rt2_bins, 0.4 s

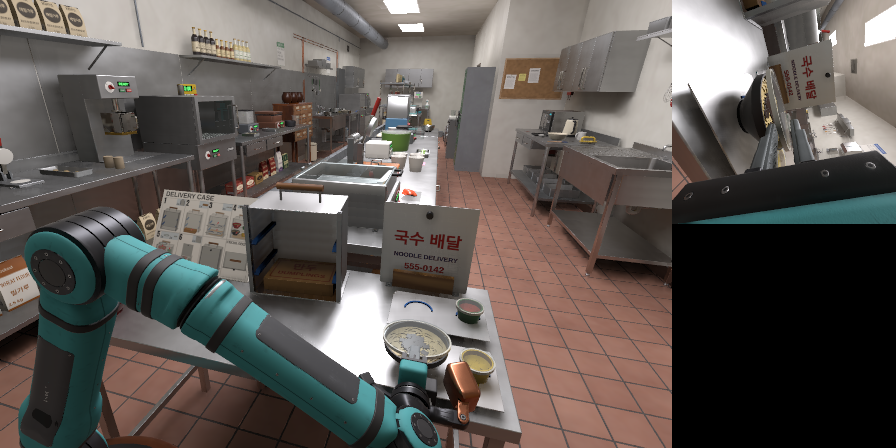R 167 -763 113, 97 -21 -13, 12 -3 99, 19. Base. Camera -412 -630 634, 93 5 -36, 6 -100 1

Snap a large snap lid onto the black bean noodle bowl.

0 116 131 128 128 128 128 211 128 128 128
